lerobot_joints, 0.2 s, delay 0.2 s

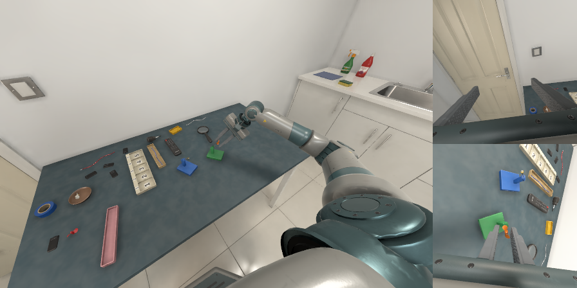R joints 39 58 -33 107 -104 72 -80, 639 -331 115, 40 42 -82, 80 28 53, 28. L joints 139 -12 73 144 -76 -102 54, 397 512 556, 91 27 -31, 25 -96 -11, 128. Torso joints 703. Base. Head -28 42. Camera 128 -41 635, 65 -35 -67, -47 -88 0
{"right_j1.pos": 38.6, "right_j2.pos": 57.6, "right_j3.pos": -33.0, "right_j4.pos": 107.4, "right_j5.pos": -103.8, "right_j6.pos": 71.9, "right_j7.pos": -80.1, "right_grip.pos": 22, "left_j1.pos": 139.5, "left_j2.pos": -11.8, "left_j3.pos": 73.2, "left_j4.pos": 144.0, "left_j5.pos": -76.4, "left_j6.pos": -101.7, "left_j7.pos": 53.5, "left_grip.pos": 100, "t1.pos": 703.4, "forward.pos": 0.0, "left.pos": 0.0, "turn_left.pos": 0.0, "pan.pos": -28.0, "tilt.pos": 42.1}

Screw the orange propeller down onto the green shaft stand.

{"right_j1.pos": 39.9, "right_j2.pos": 57.7, "right_j3.pos": -34.2, "right_j4.pos": 106.9, "right_j5.pos": -103.8, "right_j6.pos": 71.7, "right_j7.pos": -91.1, "right_grip.pos": 10, "left_j1.pos": 139.5, "left_j2.pos": -11.8, "left_j3.pos": 73.1, "left_j4.pos": 144.0, "left_j5.pos": -76.4, "left_j6.pos": -101.7, "left_j7.pos": 53.5, "left_grip.pos": 100, "t1.pos": 703.4, "forward.pos": 0.0, "left.pos": 0.1, "turn_left.pos": 0.0, "pan.pos": -27.9, "tilt.pos": 42.1}
